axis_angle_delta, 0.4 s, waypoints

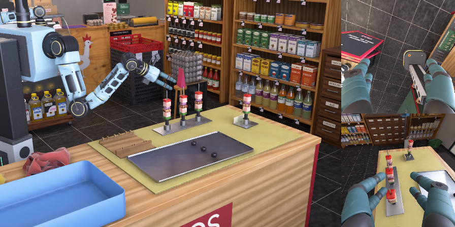R 350 -592 259, 75 -39 -53, -46 -89 0, 49, tips 19 -33 131, 19 33 131, -19 33 131, -19 -33 131. L 419 342 302, 0 0 -100, 0 -100 0, 112, tips 19 66 131, 19 -66 131, -19 -66 131, -19 66 131. Base. Camera -1122 -1576 751, 79 52 -34, 55 -84 0

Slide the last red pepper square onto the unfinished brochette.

right position: -7.0 -3.7 5.3; rotation: -0.91 -0.40 -0.09 0.1; gripper: 5.0; thumb: 0.0 0.0 0.0; index: 0.0 0.0 0.0; middle: 0.0 -0.1 -0.1; ring: 0.0 0.0 -0.1
left position: -0.1 0.0 0.0; rotation: 0.51 -0.86 0.05 0.1
base: 0.0 0.0 0.0
